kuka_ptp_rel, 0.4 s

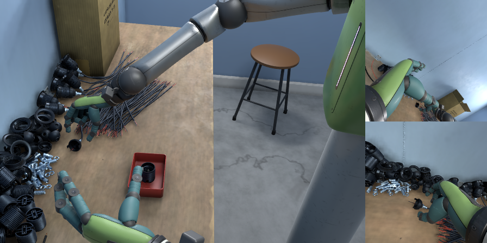R joints 70 9 -107 52 31 -27 100, 720 19 50, 16 36 -92, 99 -7 14, 33, tips 15 14 124, 15 81 125, 6 43 74, -10 40 66, -21 39 60. L joints -30 62 4 110 44 28 104, 473 353 290, 50 -85 17, -85 -52 -8, 96, tips 15 12 123, 21 -106 124, 4 -106 125, -13 -107 122, -28 -104 102. Camera 270 709 714, 17 -77 -61, -96 -26 6

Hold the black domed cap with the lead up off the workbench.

R: PTP_REL {A1 -3.00, A2 -4.67, A3 0.26, A4 -8.47, A5 0.26, A6 3.26, A7 -1.49}
R: GRIP(30.2)
R: SET_thumb({thumb_x 0.0, thumb_y 0.6, thumb_z 0.0})
R: SET_index({index_x 0.0, index_y -2.1, index_z 0.0})
R: SET_middle({middle_x 1.0, middle_y 0.0, middle_z -0.1})
R: SET_ring({ring_x 0.0, ring_y 1.0, ring_z -0.2})
R: SET_little({little_x 0.8, little_y 0.0, little_z 0.0})
